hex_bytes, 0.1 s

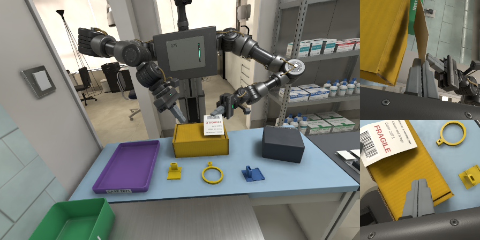R -36 307 553, 46 87 -19, -38 0 -93, 0. L 99 340 615, -75 3 -66, -1 -100 -4, 0. Base. Camera 464, -7 49 87, 99 14 0

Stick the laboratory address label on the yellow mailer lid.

800800800800800800F4C75C7F888280483E7F4FC2800800800
